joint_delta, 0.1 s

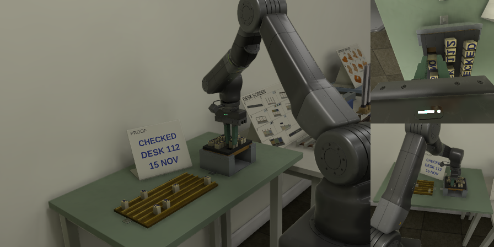R joints 22 54 68 0 58 -112, 591 -283 116, 0 0 -100, 100 0 0, 19. Torso joints 504. Base. Camera -202 784 609, 66 -69 -30, -73 -68 -6

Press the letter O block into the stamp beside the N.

R500505501500493500481
